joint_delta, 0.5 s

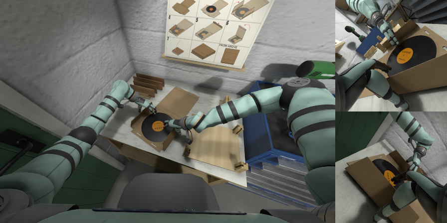R joints 83 44 -109 113 27 -31 81, 396 -18 37, 4 8 -100, 49 87 9, 81, tips 13 -11 103, 18 89 104, 4 89 106. L joints 46 24 -21 63 109 -104 -45, 520 135 36, -1 -9 -100, 13 99 -9, 81, tips 13 11 103, 18 -87 105, 4 -89 105. Torso joints 292. Base. Head 1 49. Camera 111 2 592, 60 1 -80, 2 -100 0

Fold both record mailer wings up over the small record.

R477455508454514474515500t500500500i500500500m500500500 L503474489467473515461500t500500500i500498500m500500500 B500500500
